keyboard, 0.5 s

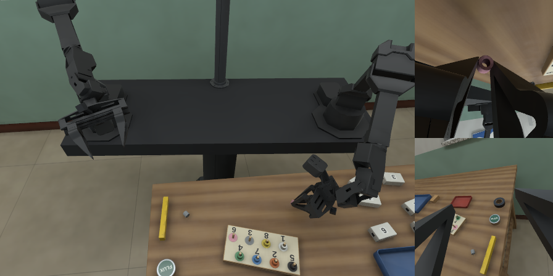R -221 418 358, 44 29 -85, -89 6 -45, 66. L 258 671 366, -54 80 27, -67 -21 -71, 14. Camera 1525, 0 73 68, 100 0 0

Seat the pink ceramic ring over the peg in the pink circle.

L> a97 r29 s41 k42 e31 l6 x10
